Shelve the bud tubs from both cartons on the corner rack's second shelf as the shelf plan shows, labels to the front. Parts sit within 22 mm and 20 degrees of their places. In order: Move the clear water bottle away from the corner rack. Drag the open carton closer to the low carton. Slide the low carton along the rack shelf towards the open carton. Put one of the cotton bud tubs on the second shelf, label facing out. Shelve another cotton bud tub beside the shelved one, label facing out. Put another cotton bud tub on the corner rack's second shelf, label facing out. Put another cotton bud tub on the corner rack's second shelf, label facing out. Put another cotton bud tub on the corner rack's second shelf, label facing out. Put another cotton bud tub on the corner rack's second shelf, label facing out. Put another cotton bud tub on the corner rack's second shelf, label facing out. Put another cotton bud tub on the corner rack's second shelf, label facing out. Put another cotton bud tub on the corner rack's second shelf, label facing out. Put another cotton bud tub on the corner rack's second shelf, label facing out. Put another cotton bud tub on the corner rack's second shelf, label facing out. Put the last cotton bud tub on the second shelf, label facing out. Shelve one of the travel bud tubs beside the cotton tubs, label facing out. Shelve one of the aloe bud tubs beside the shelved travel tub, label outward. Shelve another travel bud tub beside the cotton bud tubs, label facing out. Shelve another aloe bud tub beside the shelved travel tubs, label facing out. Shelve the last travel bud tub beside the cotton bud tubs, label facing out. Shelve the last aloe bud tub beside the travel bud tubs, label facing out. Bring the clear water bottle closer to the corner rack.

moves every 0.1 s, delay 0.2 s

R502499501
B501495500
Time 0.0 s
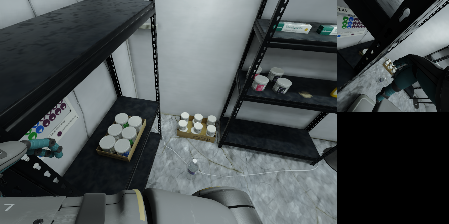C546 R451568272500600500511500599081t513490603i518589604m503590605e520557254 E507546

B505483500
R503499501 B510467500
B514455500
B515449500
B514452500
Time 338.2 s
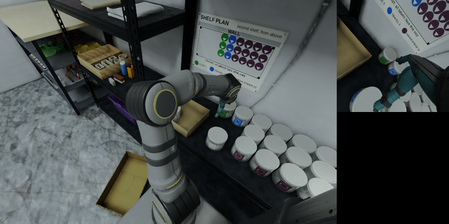C546 R564624376495600493561508578081t513477596i517602598m504603597e493552311 E452547

R491520466502541495500e444548515
R488516463503539494500
R490510472502528495500
R494504483
hold
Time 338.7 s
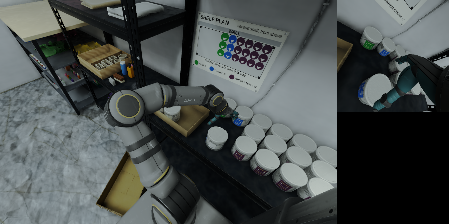C546 R563634364498600499596503527081t513477596i517602598m504603597e473568318 E452547

R499500498500502500500
R500500500
hold
hold
R500515500
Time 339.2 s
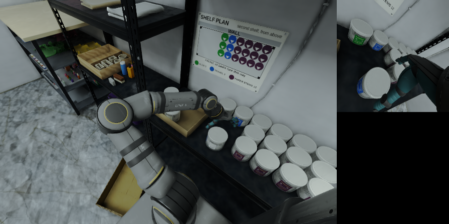C546 R562635360500600500599500513081t513477596i517602598m504603597e467573319 E452547

R499529500
R499540500
R500541500
R500535500
R500528500t500502502i500493503m500497502
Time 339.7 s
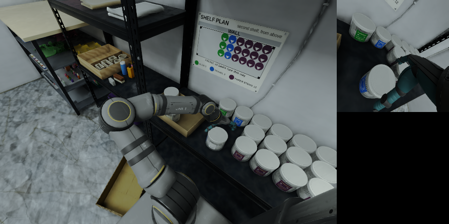C546 R562643360500600500599500513081t513477596i517602598m504603597e468574320 E452547

R499518500t500505504i500483508m500495504
Rt500505503m500495503
R499504500i501494503m500494504
Rt500503501m500494503
Rt500499500m500495503
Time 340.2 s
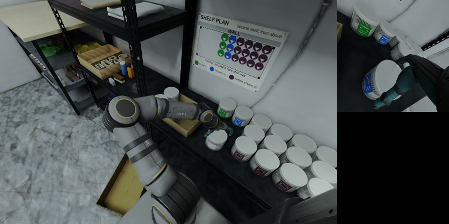C546 R562652360501600501599499513081t513481599i517591603m504598601e470575323 E452547

Rt500497499m500495503
R499501500t500497498m500495502
Rm500495501
Rm500495500
Rm500494500
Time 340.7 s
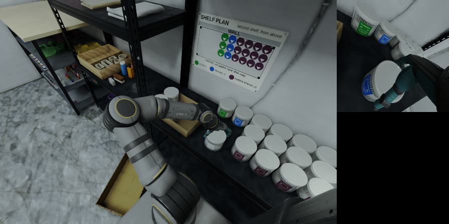C546 R562652360501600501599499513081t513478597i518590604m504590605e470575323 E452547

Rm500494500
Rm500494500
Rm500494500
Rt500504502i499497501m500499500
Rt500510505i499493502m500498501
Rt500516507i499489503m500495501
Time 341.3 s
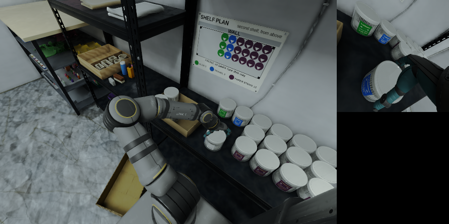C546 R562652360501600500599499513081t513477596i518589604m504582605e470575323 E452547

Rt500515506
Rt499514505m500494500
R500499500
R500494500t498512504m500493500
R501485500
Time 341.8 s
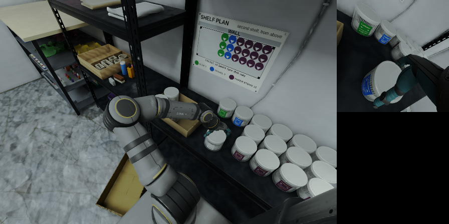C546 R562652360500600500599500513081t514481599i518588605m503583606e471575323 E452547

R501473500
R500461500
R500450500t500509502i500494501m500495500e491495488
R499446500t501514504i500488499m500488499e492495488
R500449500t501516504i500489498e494496491
